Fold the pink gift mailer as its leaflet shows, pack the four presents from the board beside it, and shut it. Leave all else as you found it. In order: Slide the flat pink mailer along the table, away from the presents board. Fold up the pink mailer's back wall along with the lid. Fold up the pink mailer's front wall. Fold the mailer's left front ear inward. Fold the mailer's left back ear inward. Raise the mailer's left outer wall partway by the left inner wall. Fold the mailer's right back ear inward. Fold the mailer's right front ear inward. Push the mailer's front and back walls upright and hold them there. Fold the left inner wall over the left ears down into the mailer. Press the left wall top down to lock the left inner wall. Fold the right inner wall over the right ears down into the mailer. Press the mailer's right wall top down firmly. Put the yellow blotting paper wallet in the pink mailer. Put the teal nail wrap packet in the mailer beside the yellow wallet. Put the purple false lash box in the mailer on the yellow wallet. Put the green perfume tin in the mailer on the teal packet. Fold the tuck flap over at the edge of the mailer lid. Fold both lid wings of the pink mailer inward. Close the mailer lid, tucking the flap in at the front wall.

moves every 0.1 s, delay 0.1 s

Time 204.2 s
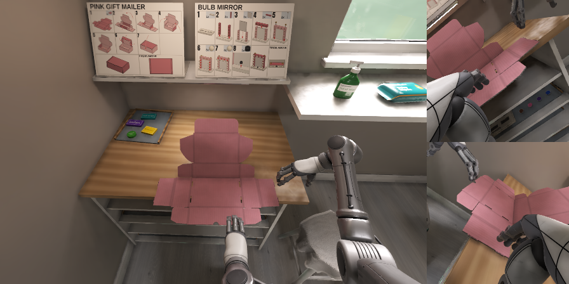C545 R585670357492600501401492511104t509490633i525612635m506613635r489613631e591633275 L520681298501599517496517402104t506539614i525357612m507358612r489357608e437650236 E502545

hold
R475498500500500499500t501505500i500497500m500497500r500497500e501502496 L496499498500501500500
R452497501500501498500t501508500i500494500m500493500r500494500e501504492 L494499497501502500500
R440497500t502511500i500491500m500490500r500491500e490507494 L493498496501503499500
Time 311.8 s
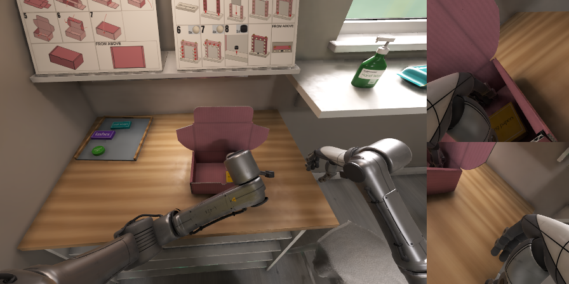C545 R592638348500600500469500595036t514525634i525577635m507577635r489577632e617628249 L522649352500600500500500400100t510502635i524387635m506385635r488388632e450633289 E502545

Lt499495501
Lt499497500m500502500
Lt499499500i500498499
L499499499t499502499i500496499m500499500
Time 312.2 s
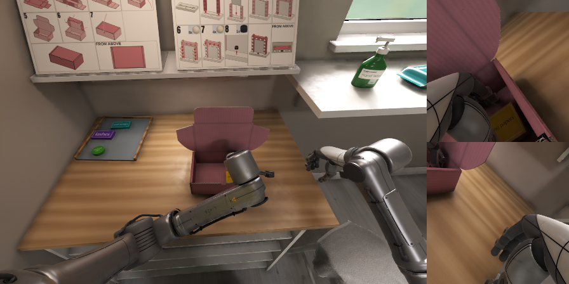C545 R592638348500600500469500595036t514525634i525577635m507577635r489577632e617628249 L522649352500600500500500400091t510500636i524397637m506389635r488388632e450633289 E502545

Lt499503499i501495499m500498500
L499484499502500500500t499504499i501495499
L499457497506500500500t499504499i501495499
L491442495508501500500t499506499i500496499m500501501e501489517
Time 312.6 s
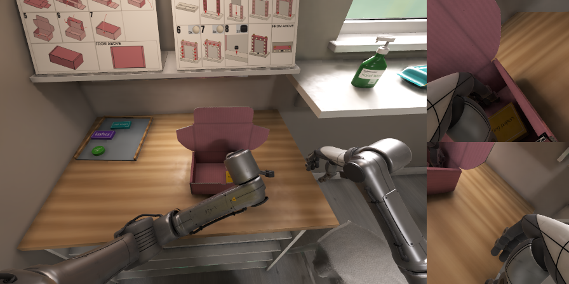C545 R592638348500600500469500595036t514525634i525577635m507577635r489577632e617628249 L522647351500600501500501400096t510503635i525393637m506388635r488388632e450633289 E502545

L478445494508501500500t499506499e490490516
L459461495506502500500m500501500e474497508
L442482495e458504496
L432496494500503501500e446508488
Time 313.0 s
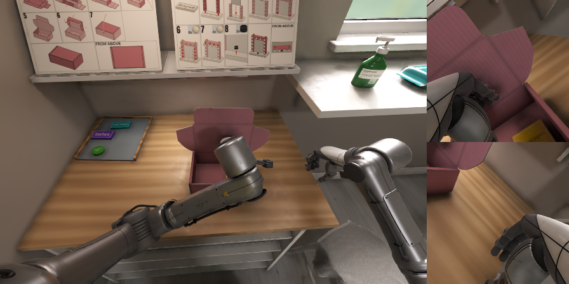C545 R592638348500600500469500595036t514525634i525577635m507577635r489577632e617628249 L514626350500599512498512401104t509509633i525389635m506389636r489388631e446630294 E502545

L430499494499503501500t500499500e442507483
L430499494500503501500e441504479
L430499495500503501500e441501475
L430500499501500500500e443499472
